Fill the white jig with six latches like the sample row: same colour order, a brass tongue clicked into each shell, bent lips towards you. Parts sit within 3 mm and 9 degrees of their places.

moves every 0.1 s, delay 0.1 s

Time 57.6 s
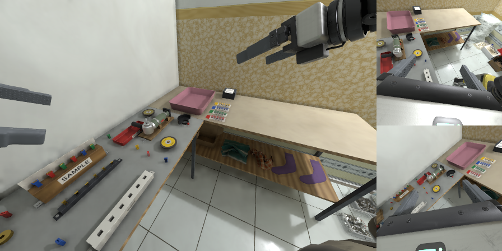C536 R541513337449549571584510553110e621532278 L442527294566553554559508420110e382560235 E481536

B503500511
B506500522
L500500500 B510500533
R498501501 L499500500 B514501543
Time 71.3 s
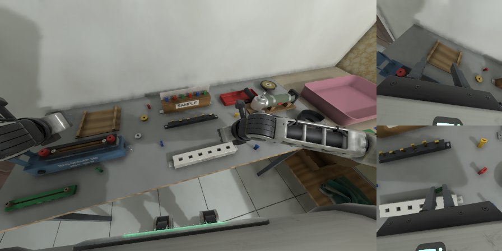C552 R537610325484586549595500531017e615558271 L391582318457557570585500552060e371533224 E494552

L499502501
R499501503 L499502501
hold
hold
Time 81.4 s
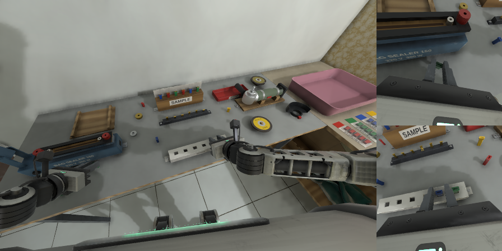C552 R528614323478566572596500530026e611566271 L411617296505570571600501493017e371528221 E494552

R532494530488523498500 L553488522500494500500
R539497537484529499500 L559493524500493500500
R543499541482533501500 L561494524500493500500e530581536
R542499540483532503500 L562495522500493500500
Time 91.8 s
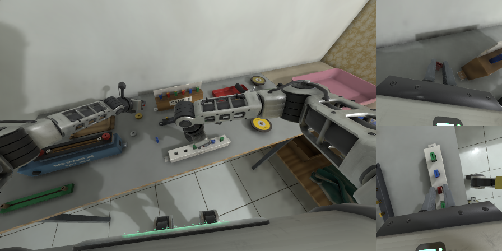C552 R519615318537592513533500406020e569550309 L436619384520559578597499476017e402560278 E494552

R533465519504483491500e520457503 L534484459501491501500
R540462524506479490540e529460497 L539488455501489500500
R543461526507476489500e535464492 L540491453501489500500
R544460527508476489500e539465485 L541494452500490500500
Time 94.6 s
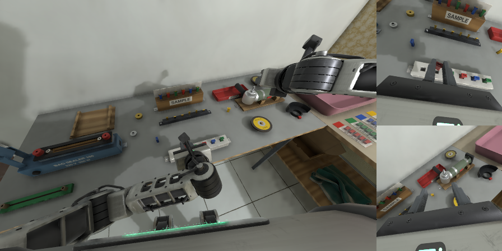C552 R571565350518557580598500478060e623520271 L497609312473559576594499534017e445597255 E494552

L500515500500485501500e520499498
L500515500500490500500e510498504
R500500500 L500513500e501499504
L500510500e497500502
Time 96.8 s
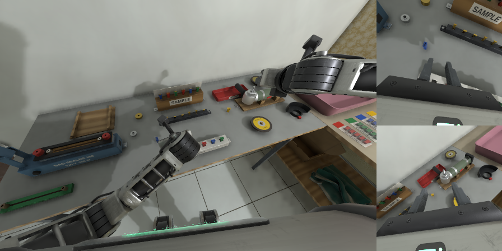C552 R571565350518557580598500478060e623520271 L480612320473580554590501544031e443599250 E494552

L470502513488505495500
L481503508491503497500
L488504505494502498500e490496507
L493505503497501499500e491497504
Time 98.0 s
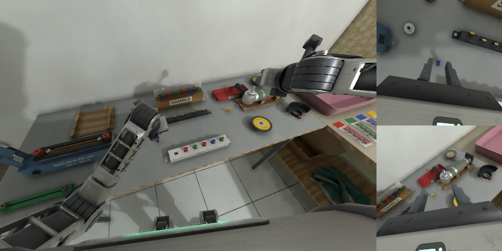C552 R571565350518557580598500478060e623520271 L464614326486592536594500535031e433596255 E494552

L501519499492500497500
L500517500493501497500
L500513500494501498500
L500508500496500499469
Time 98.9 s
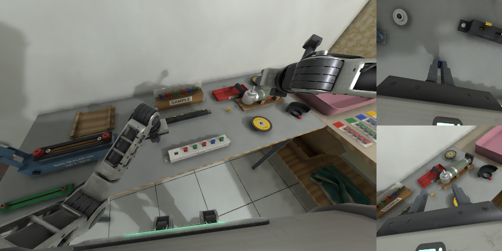C552 R571565350518557580598500478060e623520271 L464623326491597523594500535009e434596256 E494552

L501486499500497500500
L504484497500493500500
L506486495500488500500
L508487494500486500500
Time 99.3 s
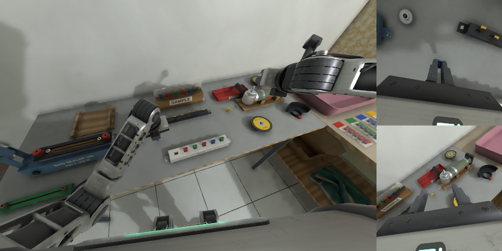C552 R571565350518557580598500478060e623520271 L465618325490597522591500542009e436595257 E494552

L509487495500486499500e483487520
L511489492500481500500e459472536
L510493488499474500500e461464541
L513495486499471499500e476464538
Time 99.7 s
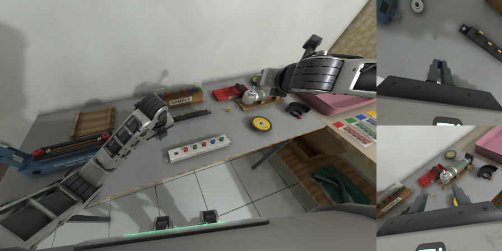C552 R571565350518557580598500478060e623520271 L470613322484597520577500564009e430590266 E494552

L515495485499468499500e489464535
L518494484499463500500e499465534
L520493482499460500500e508468530
L521492481499458500500e513474524
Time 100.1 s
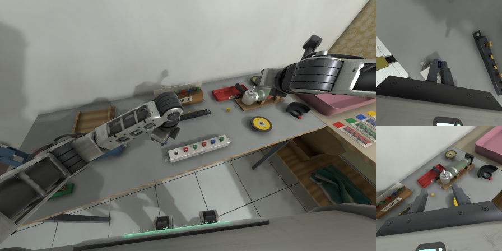C552 R571565350518557580598500478060e623520271 L477610316477597509536499593009e424574281 E494552

L522492481499458499500e515480518
L518495485500465499500e511485513
L513498489500475500500e507488509
L508500493500484500500e504492506
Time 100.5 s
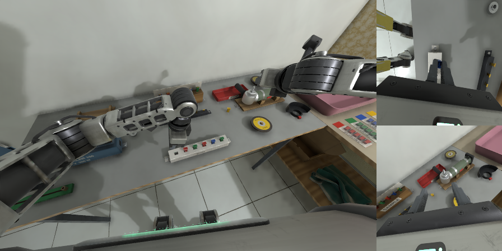C552 R571565350518557580598500478060e623520271 L485608309476597496482500598009e430565289 E494552

L505502496500490500500e502495503
L503503498500494500500e500496502
L501503499
L500502500
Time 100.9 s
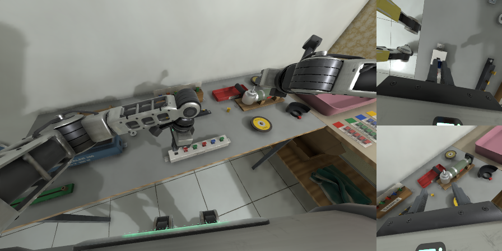C552 R571565350518557580598500478060e623520271 L487609307477597493469500595009e431563291 E494552

hold
hold
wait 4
L501509501e498496502
L501518501499500499500e498493504
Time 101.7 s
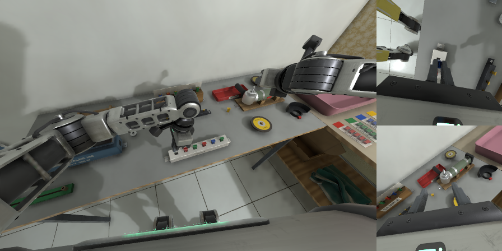C552 R571565350518557580598500478060e623520271 L487609307477597493469500595009e431563291 E494552

L500519501e498492504
L500516501e499493503
L500512500e500497501
L500508500
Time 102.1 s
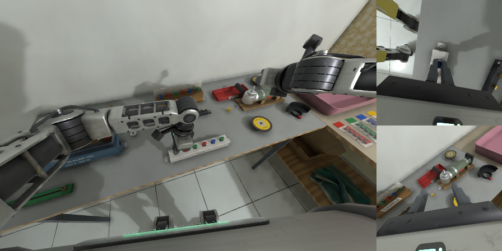C552 R571564350518557580598500478060e623520271 L487616307477597492469501595009e430560293 E494552

L500504500
hold
hold
L500501500500500500510
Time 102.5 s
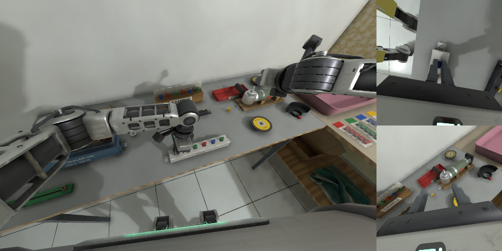C552 R571565350518557580598500478060e623520271 L487618307477597492469501595009e430560293 E494552

hold
hold
hold
L500496500501500500500
L500490500e499492504
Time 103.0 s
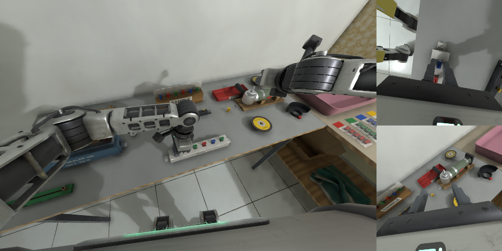C552 R571565350518557580598500478060e623520271 L487619307477597492469501595019e430560293 E494552

L499486505501504500506e498486506
L496487512501510499500e498485506
L493490523500520498500
L490494535500532497500
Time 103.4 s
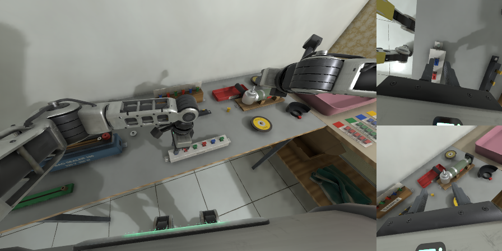C552 R571565350518557580598500478060e623520271 L487614310477597495476499597025e429555294 E494552

L487496544500540496500
L485498549499545496500
L485498552499547496500
L485499552498547496500
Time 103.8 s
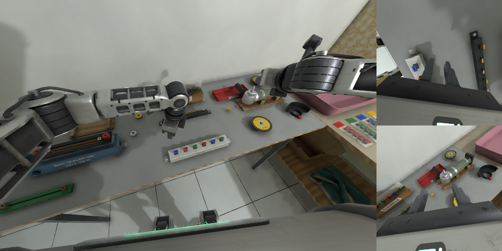C552 R571565350518557580598500478060e623520271 L481612327483598505530500595025e425549296 E494552

L486499548498544497500
L488499542498540497500
L491500533498533498500
L493501524499524499500
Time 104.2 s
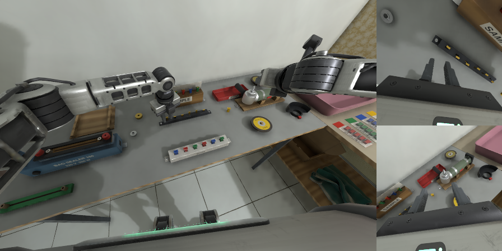C552 R571565350518557580598500478060e623520271 L475611348493599510582500558025e425545296 E494552

L495502517499516500500
L498502511499510500500
L499503506500506500500
L499503503
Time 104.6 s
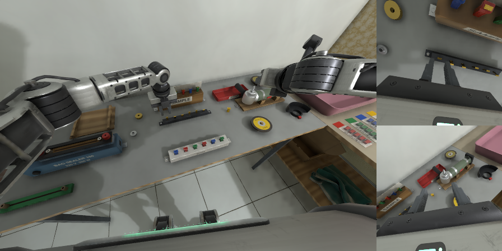C552 R571565350518557580598500478060e623520271 L473612356497600509594500534025e428545297 E494552

L499503501500501500500
hold
hold
hold
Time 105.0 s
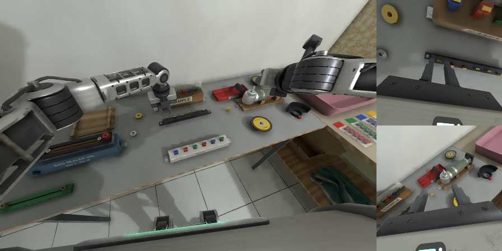C552 R571565350518557580598500478060e623520271 L472613357497600509595500531025e429545297 E494552

L500507500
L500514500
L501515500
L500512501
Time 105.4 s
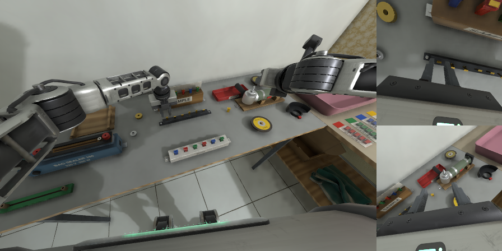C552 R571565350518557580598500478060e623520271 L472617357497600509595500531025e429547297 E494552

L500509501e503501500
L500506500500500500474
hold
L500501500
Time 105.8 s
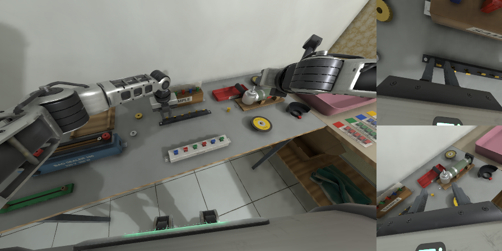C552 R571565350518557580598500478060e623520271 L472620357497600509595500532011e431548297 E494552

hold
L500499500
L500495501
L500488501500497500500
L501480498500490500500
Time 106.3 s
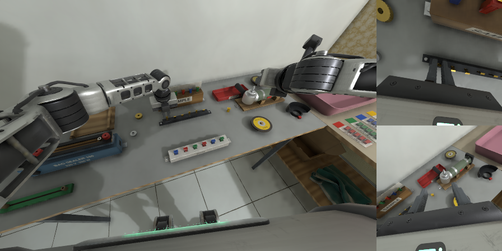C552 R571565350518557580598500478060e623520271 L473619357497600509595500531011e431548297 E494552

L502476493499482499500
L504479485498469499500
L506485477498457498500
L508491473498451498500e490498498
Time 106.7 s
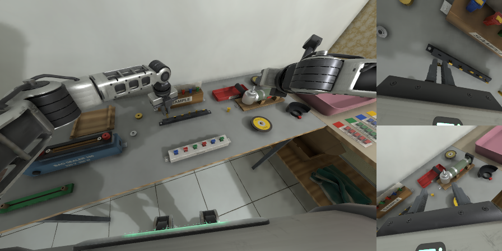C552 R571565350518557580598500478060e623520271 L474611354496600507582499557011e428545297 E494552

L508496472498449498500
L509498471498449497500
L509498471499448497500
L509498470499448499500
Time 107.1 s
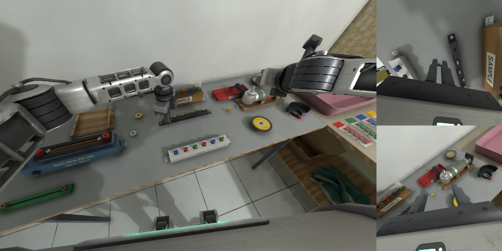C552 R571565350518557580598500478060e623520271 L478608340497600501513499599011e423545296 E494552

L509497471499448500500e494506496
L510498471498448501500e498507497
L509498471498449502500e501508498
L509498471497449503500e502509498
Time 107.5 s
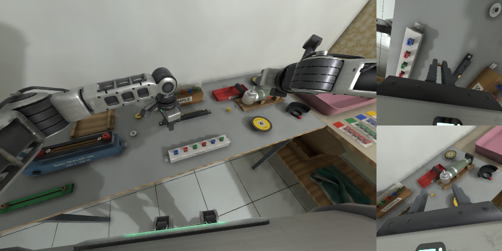C552 R571565350518557580598500478060e623520271 L481607329497600498448500586011e420549294 E494552

L508498471495449503500e502510497
L509497471494449502500
L509498472494450501500
L508500476495457501500
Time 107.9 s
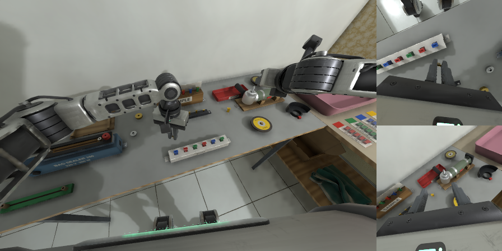C552 R571565350518557580598500478060e623520271 L486606315498599489402500518011e421554292 E494552

L506502481496465500500
L504504487497476500500
L503506492498485499500
L502506496499493499500
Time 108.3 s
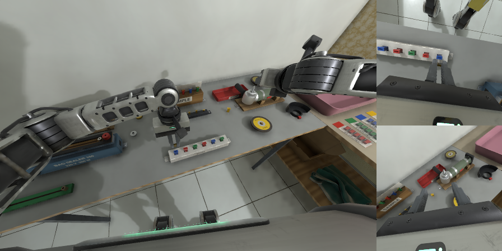C552 R571565350518557580598500478060e623520271 L488606308504599484403500475011e419559289 E494552

L500505499
hold
hold
hold
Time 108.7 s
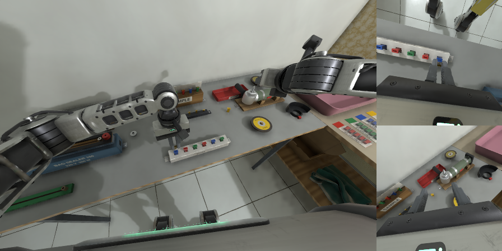C552 R571565350518557580598500478060e623520271 L488608307506598484405501469011e419561288 E494552

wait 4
L500502498500499501500
L500505496
L500506496
L500505498
L500504499
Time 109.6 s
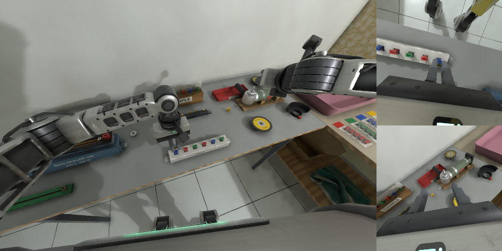C552 R571565350518557580598500478060e623520271 L488610306505599484405500468011e419562288 E494552

L500504500
L500505500
L500506500
L500504500
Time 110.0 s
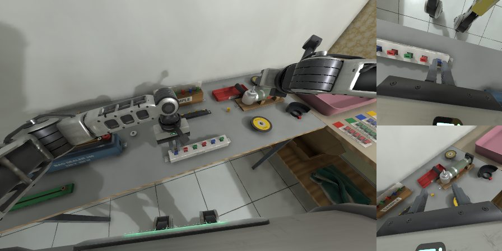C552 R571565350518557580598500478060e623520271 L488612306505599484405500468011e419562287 E494552

hold
hold
L500504500
L500507500
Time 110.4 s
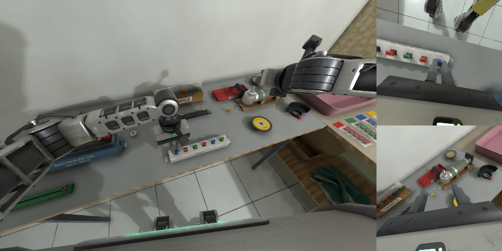C552 R571565350518557580598500478060e623520271 L488613306505599484405500468011e419563287 E494552

L500506500
L500504500500500500510
hold
L500501500
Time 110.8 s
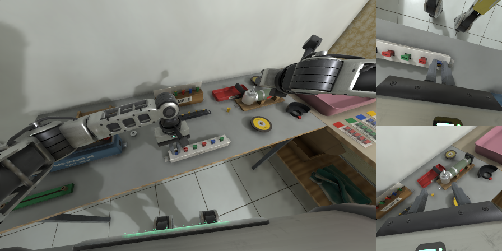C552 R571565350518557580598500478060e623520271 L488616306505598483405500468021e419564287 E494552

hold
hold
L500498499
L500495499
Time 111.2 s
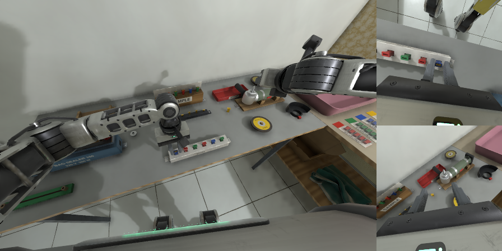C552 R571565350518557580598500478060e623520271 L488616306505598483405500468021e419564287 E494552

L501495498
L501496497500500500479e499496502
hold
hold
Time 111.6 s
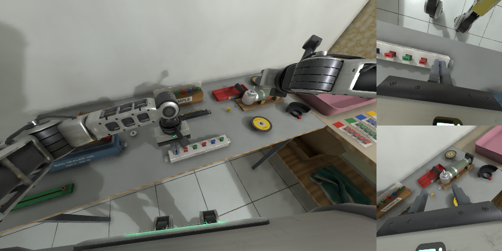C552 R571565350518557580598500478060e623520271 L489614305505599484405500468000e419563287 E494552

hold
L500501500
L500503500
L500506500
L500508500
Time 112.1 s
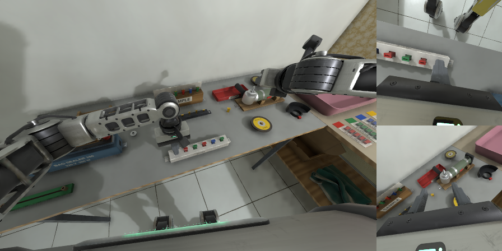C552 R571565350518557580598500478060e623520271 L489615305505598484405500468000e419563287 E494552

L500509500
L500509500
L500511500
L500513500
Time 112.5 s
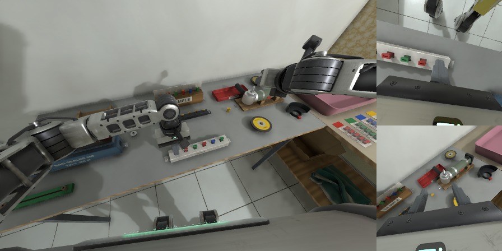C552 R571565350518557580598500478060e623520271 L489616305505599484405500468000e419564287 E494552

L499514500
L499515500
L499514499
L500511499
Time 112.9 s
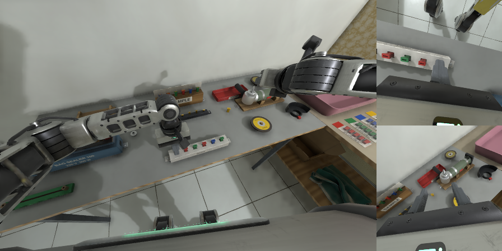C552 R571565351518557580598500478060e623520272 L489616306505599484405500468000e419564287 E494552

L500506499
L500501499
L500496500499501500500
L499492500499502500500
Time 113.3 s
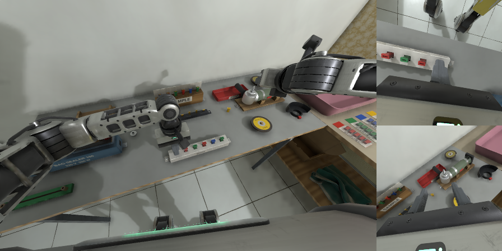C552 R571565350518557580598500478060e623520271 L489616305505598483405499468000e419564287 E494552

L496489501499504499500
L488489504497512499500
R499501500 L479490507494522499540
R495502501500499500500 L470489509492531500540
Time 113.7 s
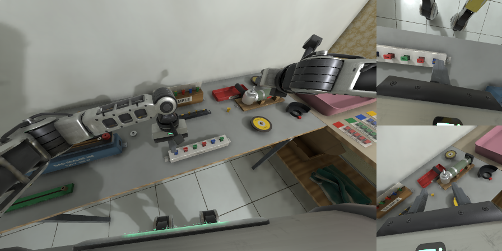C552 R571565350518557580598500478060e623520271 L485611306503598480402500481000e418561287 E494552

R488505501500498500466 L463488511490538500540e493475509
R476511503500496500500 L460487512489542502520e495464513
R463519504500494499500e480494532 L459487513489544504500e500458514
R453525506501492499500e472496541 L459488513490543506500e503454513
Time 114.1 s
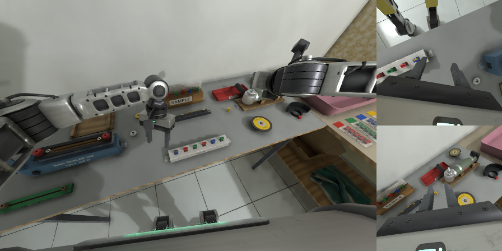C552 R563568351514557581598500482026e620519276 L469606310486594468407499538060e415551291 E494552

R447528506501490500500e466502543 L459488513491542507500e504456510
R444529505501490501500e463507541 L460488513492542508500e503461505
R444528505500490500500 L461488513493542509500e502469503
R444528506500490500500 L461488513495541510500e499468500
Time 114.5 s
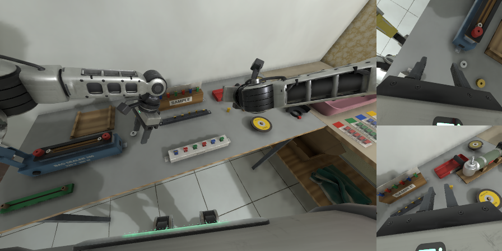C552 R543579353505556583600500494026e606520294 L454602315460587472441499581060e416533295 E494552

R444528506501490500500 L462488513497540510500e493471496
R445529505501490500500 L463488513498539510500
R445529505501490500500 L463489513500539510500
R445529506500490501500 L464490513501538510500
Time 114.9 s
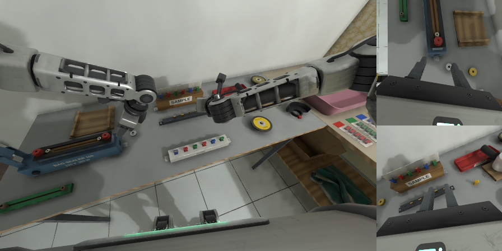C552 R516592356491555583599499511026e587527307 L435595322437577503505500600060e412520293 E494552

R445528506500490501500 L465489513503538510500
R449527505501491500500 L465490513504537509500e458496469
R454524504501492500500 L466491512505537508500e447510456
R465519504500493500500 L468493512506535507500e444519444
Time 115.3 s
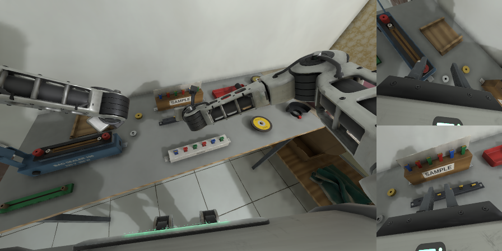C552 R493605358480555581597500524026e568537312 L419591327440568543558500582060e398516283 E494552

R476515503500495500500 L472494511507532506500e450521437
R486510502501497500500 L477497509506525505500e464521443
R491507501500498500500 L483501506504518503500e478515457
R496505502500499500500 L490505504503511502500e488511474
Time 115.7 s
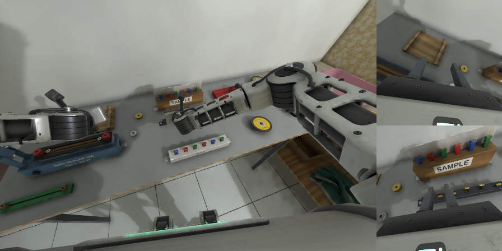C552 R484610359475554580595500530026e559542312 L409590331458560568585500553060e378524259 E494552

R499503502 L495506502502506501500e495507488
Le498505495
R500501500
L500501500
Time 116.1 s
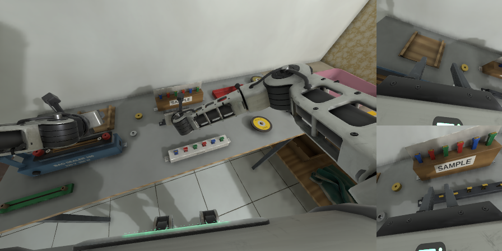C552 R482612359474554580595500531026e558544312 L406591332465557574590500543060e375527251 E494552

hold
R500501500
R500507499
R500513499
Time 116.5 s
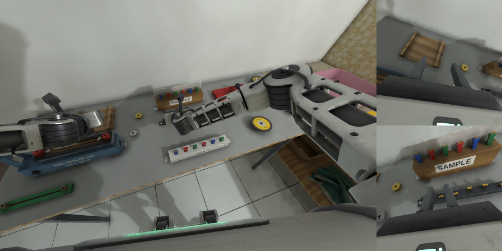C552 R482612359474554580595500531026e558544312 L406592332465557574590500543060e375527252 E494552

R500514499
R500511499
R500508499
R500505500500500500474
